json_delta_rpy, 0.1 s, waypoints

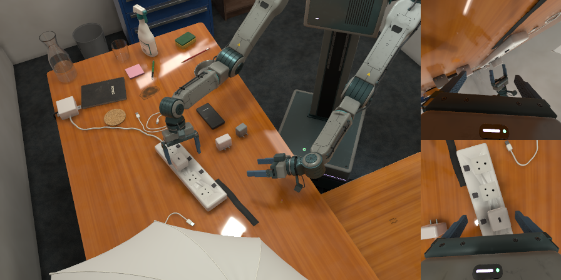R 795 -416 92, 28 21 -94, 73 -68 7, 110. L 754 -143 89, 14 -94 -32, 85 -5 53, 110. Camera 1492 96 1282, -53 -30 -79, -38 92 -9

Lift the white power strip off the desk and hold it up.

{"right": {"position": {"x": 5.0, "y": 0.7, "z": -15.5}, "rotation": {"roll": -0.8, "pitch": 1.8, "yaw": 9.7}}, "left": {"position": {"x": 0.1, "y": 0.0, "z": 0.5}, "rotation": {"roll": -0.2, "pitch": -0.1, "yaw": 0.0}}}
